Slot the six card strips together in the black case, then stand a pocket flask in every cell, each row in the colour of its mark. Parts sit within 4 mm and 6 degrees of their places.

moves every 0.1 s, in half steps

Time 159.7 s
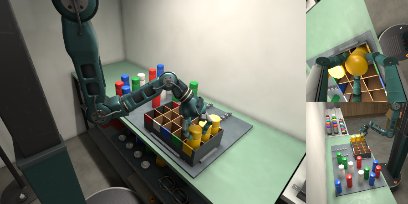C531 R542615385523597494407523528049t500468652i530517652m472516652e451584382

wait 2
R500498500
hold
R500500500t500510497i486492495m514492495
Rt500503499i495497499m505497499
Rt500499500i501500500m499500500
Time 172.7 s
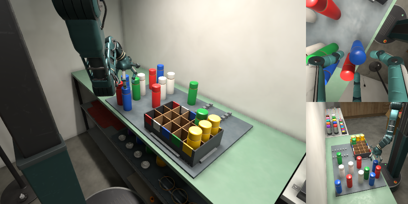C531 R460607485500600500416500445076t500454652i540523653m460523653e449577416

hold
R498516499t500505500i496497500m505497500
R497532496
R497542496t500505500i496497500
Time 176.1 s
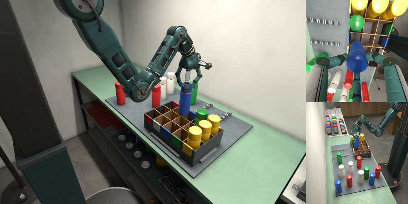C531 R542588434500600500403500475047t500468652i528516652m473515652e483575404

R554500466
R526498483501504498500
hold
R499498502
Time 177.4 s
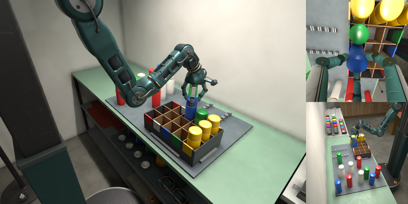C531 R547606431499600500403499477047t500468652i528516652m473515652e479578398

R500552500
R500532500
R500512500
hold
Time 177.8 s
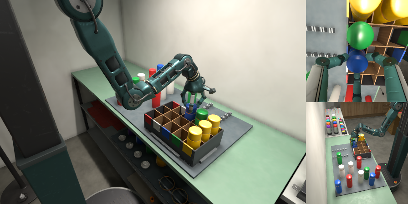C531 R547614431499600500403499477047t500468652i528516652m473515652e477579397

hold
R500500500t500507498i491494497m509495497
Rt500501500i499500500m501500500
Rt500499500i501500500m499500500
Rt500498500i501501500m499501500
R500500500t500498500i502501500m499501500
Rt500498500i502501500m498501500
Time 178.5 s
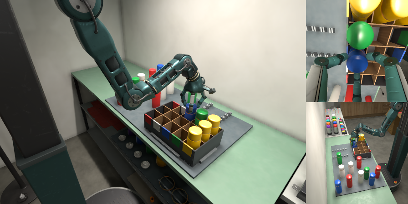C531 R547614432499600500403499477053t500465652i531518652m471517653e477579396

R500498500t500492500i507504500m491505500
R500494500t500489500i509505500m489506500
R499478502
R497462505
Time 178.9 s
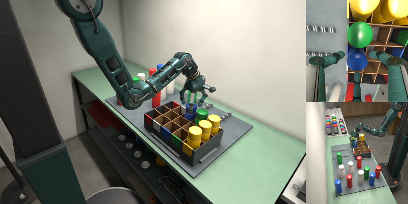C531 R547611432499600500403499477073t500455652i539522652m461522653e477579397

R491450523501498498500
R484448548501496498500
R470464581502496496500
R462484606501494494500
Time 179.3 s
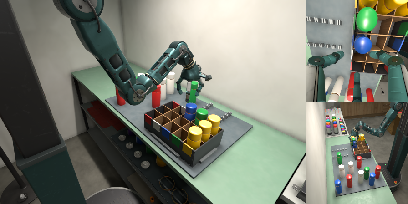C531 R543603443502600501403502475075t500454652i540523652m460523653e479577402

R456498619501494494500
R457500621503492495500
R456500619503492495500
R456500619503494493500
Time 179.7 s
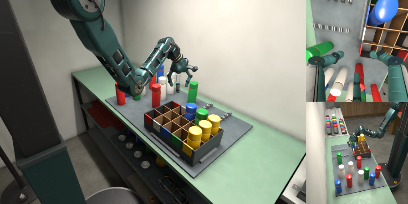C531 R534603468506600502405506470075t500454652i540523652m460523653e477574413

R455500621503494493500
R455500621503492493500
R456500619503492493500
R458500620503494493500
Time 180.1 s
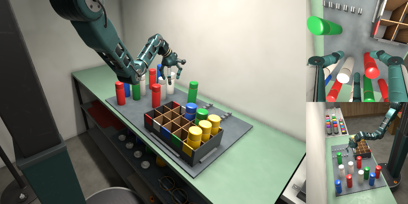C531 R526603493511599504407512465075t500454652i540523652m460523653e474568426

R458500620503494493500
R458498615503492493500
R463500595503494495500
R472502573504496497500
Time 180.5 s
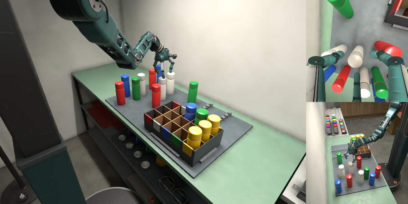C531 R518603515515599505409516462075t500454652i540523652m460523653e472557441

R484512543
R494520517503498499500
R499516502
hold
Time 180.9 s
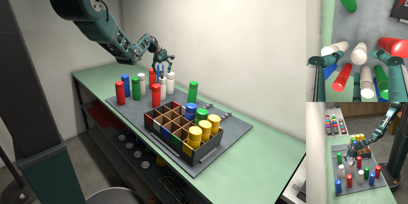C531 R516606519516598507410517461075t500454652i540523652m460523653e471553445

R500500500
hold
hold
hold
R500522500t500502500i498499500m503499500
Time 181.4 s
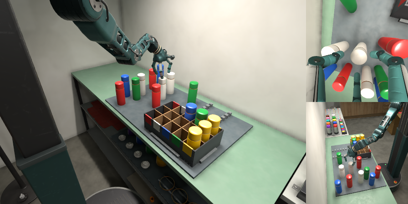C531 R516606519516598507410517461075t500454652i540523652m460523653e471553445

R500544500t500505500i496498500m504497500
R500556500
R499548502t500505500i496498500m505497500
R500530500t500505500i496498500m505497500
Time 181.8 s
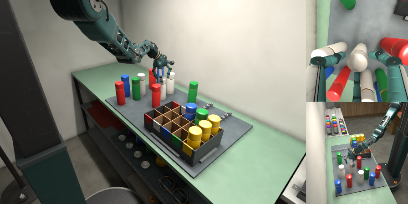C531 R516615519516599507410517461066t500459652i536521652m464521653e471552446

R500510500t500505500i496498500m505497500
R500500500t500505500i496498500m505497500
Rt500504500i496498500m505497500
Rt500504500i496498500m505497500
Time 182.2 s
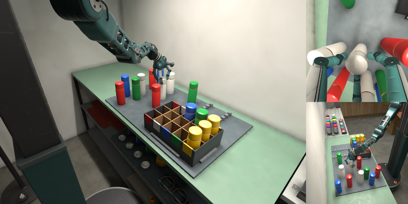C531 R516617519516598507410517461054t500465652i532518652m470517653e471551446

Rt500504500i496498500m505497500
R500500500t500499500i499499500m501500500
Rt500505499i493496498m507496498
R500498500t500511496i486492495m514492494
R500492500t500516495i481489493m519489492
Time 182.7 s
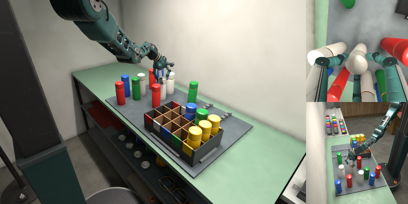C531 R516617519516599507410517461048t500467652i529517652m473516653e471552446

R501476498i482490493
R503458493t500514495
R509434473
R515422445
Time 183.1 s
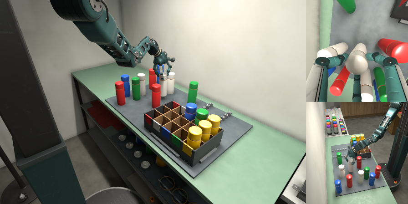C531 R517607516516598507410518461048t500468652i529517652m473516652e471555443

R524428414
R530444390
R533456380
R533458380
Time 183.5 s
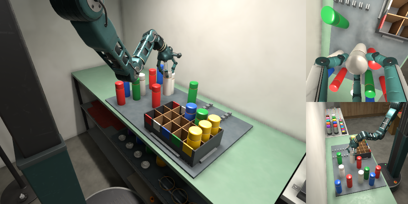C531 R523595494516598508410518461048t500468652i529517652m473516652e472567429

R533460380
R533460380
R533460380
R535460381497502501500
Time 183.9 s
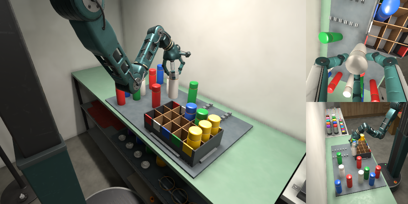C531 R529587470516598508410518461048t500468652i529517652m473516652e474573417

R535460381
R533466385497500501500
R527490402
R521518424
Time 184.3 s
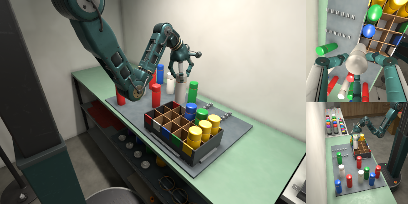C531 R535583448515599507410517461048t500468652i529517652m473516652e477576407

R513538455
R505540480
R502526496
R500510500
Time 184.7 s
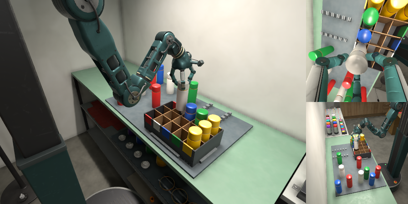C531 R537589444515599507410517461048t500468652i529517652m473516652e474579401

hold
hold
R500498500
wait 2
R500518500499500502500
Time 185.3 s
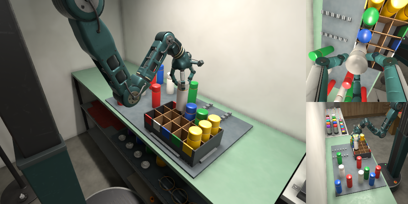C531 R537590444515599506410517461048t500468652i529517652m473516652e474579401

R500542500
R500576500
R500592500
R498592499
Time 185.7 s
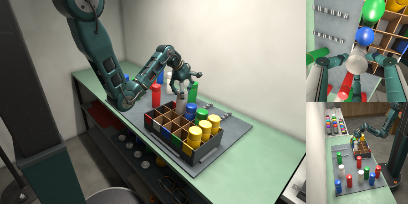C531 R537605444514599506409515461048t500468652i529517652m473516652e469581397

R498576499
R500552500500500500500
R500532500
hold
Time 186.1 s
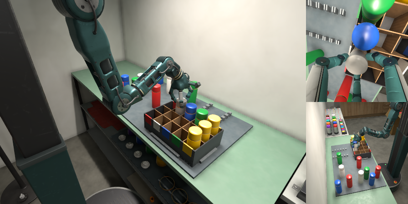C531 R537615444514599506409515461048t500468652i529517652m473516652e465582394

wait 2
R500500500
Rt500510497i487492495m514492494
Rt500503499i495497499m505497499
Rt500499500i501500500m499500500
Rt500499500i501501500m499501500
Rt500499500i501501500m498501500
Rt500498500i502501500m498501500
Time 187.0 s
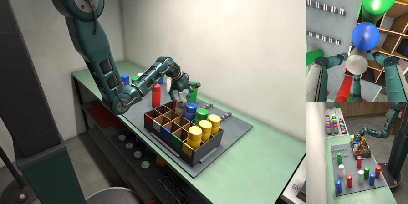C531 R537615444514599506409515461053t500465652i531518653m471517653e465582393

Rt500494500i505503500m494503500
R500498500t500489500i509505500m489506500
R500494500
R500478500
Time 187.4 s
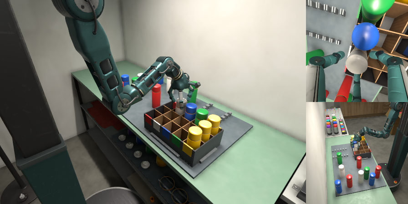C531 R537615444514599506409515461073t500455652i539522653m462522653e465582394

R501460503
R508434515
R518418533501498498500
R533428565502494496500
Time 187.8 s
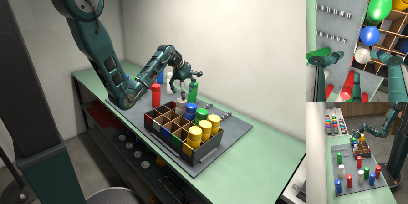C531 R539601449515599507410517460075t500454652i540523653m460523653e470580398

R545452591502490496500
R553478607502490496500
R556492614504490495500
R556500614505490494500
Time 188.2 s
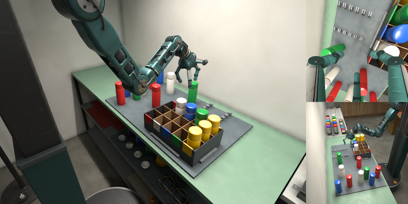C531 R550597470517598509413519454075t500454652i540523653m460523653e482572413

R556500614505490494500
R556500614505490494500
R556502609503490493500
R547516591503492493500
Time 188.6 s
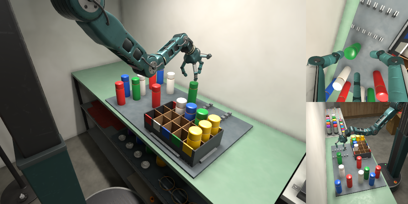C531 R562597493520597512418523449075t500454652i540523653m460523653e491559427

R536530568504494495500
R517542539504496497500
R506542514
R500530500
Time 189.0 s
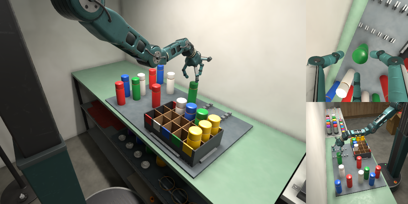C531 R565604500521597514419525447075t500454652i540523653m460523653e495551433

R501512498
hold
hold
hold
hold
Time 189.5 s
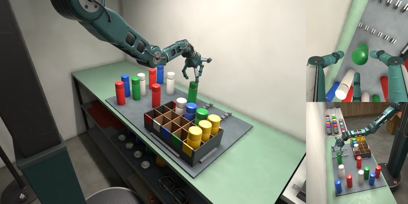C531 R565605500522597514419526447075t500454652i540523653m460523653e495551433

R500524500t500505500i496497500m505497500
R502548501
R502562501i496497500
R502556501t500505500i496497500m505497500
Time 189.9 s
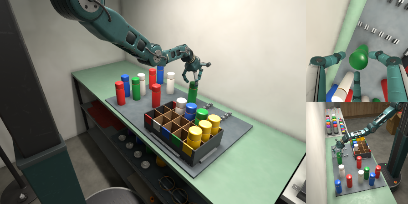C531 R565613500521597514419526447066t500458652i536521653m464521653e496549434

R500534500i495497500m505497500
R498514499t500504500m505497500
Rt500504500i495497500m505497500
Rt500504500i495497500m505497500
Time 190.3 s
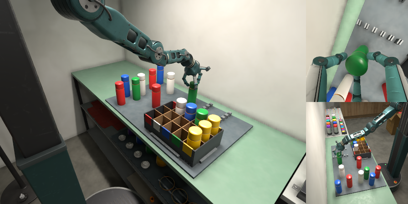C531 R565618500522597514419526447055t500464652i531518653m470517653e497547435

Rt500504500i495497500m505497500
Rt500504500i500500499m501500499
Rt500504499i493496497m507496497
Rt500509497i486492495m515492494
R500496500t500514495i480488492m520488492
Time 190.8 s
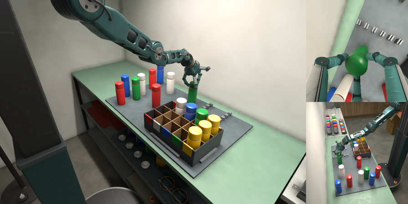C531 R565618500522597514419526447049t500467652i529517652m472516652e497547435

R500490500
R500472500
R500452500
R499418497
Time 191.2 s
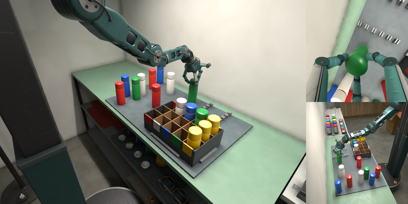C531 R565611500522597514419526447048t500468652i529517652m472516652e496550434

R497390492
R495376473500506500500
R488380450500512500500
R481400420499518502500
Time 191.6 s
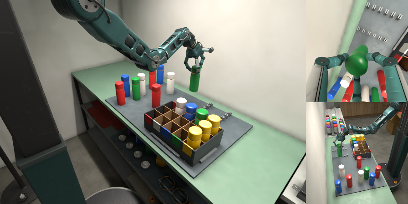C531 R564587493523596514417526451048t500468652i529517652m472516652e494554430

R477422396499522502500
R474448379499526502500
R473462372497528501500
R470472368497530501500
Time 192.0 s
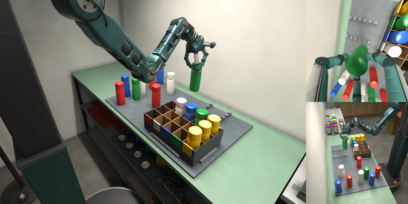C531 R558576469524597509409526467048t500468652i529517652m472516652e491563422

R471474366497530501500
R470476368499530502500
R470474368499530502500
R473474367498530504500
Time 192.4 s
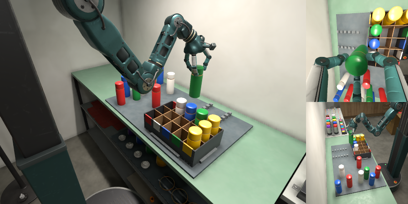C531 R552571442525597505404526486048t500468652i529517652m472516652e487570412

R473474367496530503500
R473476367497530501500
R472482373497530501500
R476510393499526502500i481490493m519490492
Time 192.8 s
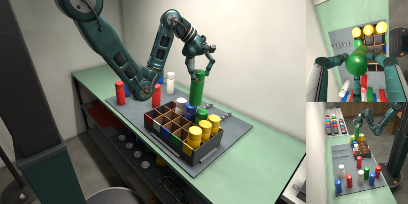C531 R546567417525597499403525505048t500468652i529517652m472516652e487573403

R483544421499520502500i481490493m519490492
R490584455i481490493m519490492
R497604483497504501500i481490493m519490493
R500594496i481490493m519491493
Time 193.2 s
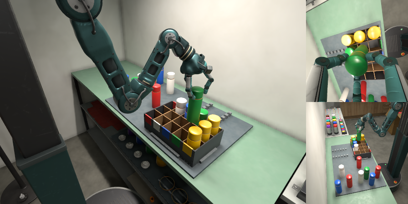C531 R544584408524597497404524511048t500468652i529517652m472516652e475580393

R500564500i481490493m519491492
R500530500i481490493m520491492
R500510500i481490493m520491492
Ri481490493m520491492
Ri481490493m520491492
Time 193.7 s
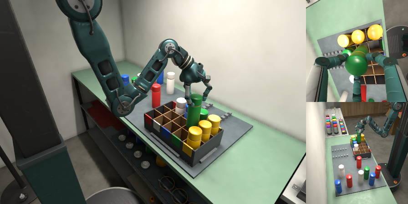C531 R544590408524597497404524511048t500468652i529517652m472516652e469582390

Ri481490493m520491492
Ri481490493m520491492
Ri481490493m520491492
Ri481490493m520491492
R500502500i481491493m520491492
R500520500i481491493m520491492
R501542498501500503500i481491493m520491492
R501572498i480491493m520491492
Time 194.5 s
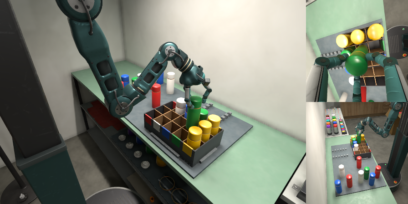C531 R544594408523597497403524511048t500468652i529517652m472516652e466583389

R500592500i480491493m520491492
R497594501i480491493m520491492
R498576499i480491493m520491492
R500550500i480491493m520491492
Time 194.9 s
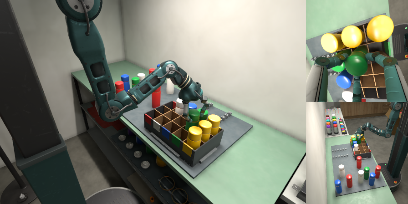C531 R544612408523597497403523511048t500468652i529517652m472516652e459584385

R500532500i480491493m520491492
R499514502i480491492m520491492
Ri480491492m520492492
Ri480491493m520492493
